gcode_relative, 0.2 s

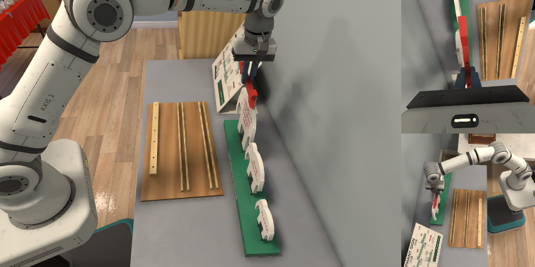R 703 36 328, 0 1 -100, -93 38 1, 11. Base. Camera 303 -446 732, 31 60 -73, 90 -43 3

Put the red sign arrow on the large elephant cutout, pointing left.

G91 G1 X25.7 Y-19.4 Z11.4 A0.0 B0.0 C0.0 S0.3
